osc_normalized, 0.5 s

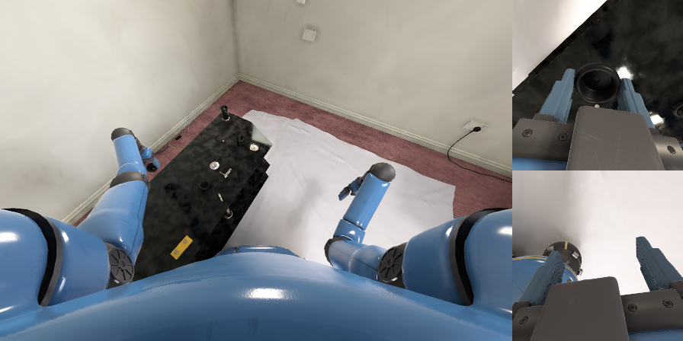R 410 -450 570, 0 0 -100, 0 -100 0, 94. L 586 549 567, 0 0 -100, 17 -99 0, 57. Base. Head 0 58. Camera 99 0 1318, 52 0 -85, 0 -100 0

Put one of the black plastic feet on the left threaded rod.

[0.000, 0.000, 0.000, 0.000, 0.000, 0.000, -1.00, 0.000, 0.000, 0.000, 0.000, 0.000, 0.000, -0.05, -0.079, 0.064, 0.269, 0.000, 0.000]
